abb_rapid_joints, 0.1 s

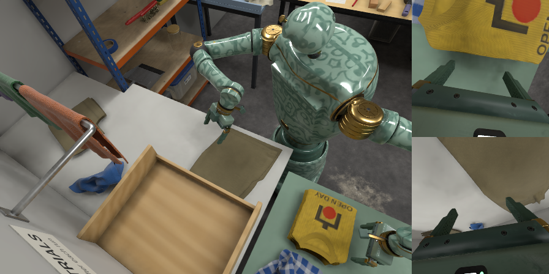R joints 99 30 -89 126 95 -114 130, 488 -81 132, 49 1 -87, -4 100 0, 110. L joints 106 126 -103 116 124 -90 -43, 245 539 60, 14 -21 -97, -85 -53 0, 110. Torso joints 228. Base. Camera 667 456 999, -14 -52 -85, -89 44 -12
T_ROB_R: MoveAbsJ [99.5,30.2,-88.7,125.9,95.2,-114.1,130.0], vmax, fine, tool0;
T_ROB_R: g_MoveTo 110.0;
T_ROB_L: MoveAbsJ [106.0,126.1,-103.3,116.4,123.9,-89.9,-43.1], vmax, fine, tool0;
T_ROB_L: g_MoveTo 109.6;
Set_torso [227.6];
Set_base [0.0,0.0,0.0];

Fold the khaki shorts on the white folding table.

T_ROB_L: MoveAbsJ [107.0,125.6,-105.7,116.9,121.8,-88.1,-42.8], vmax, fine, tool0;
Set_base [0.2,0.1,0.0];
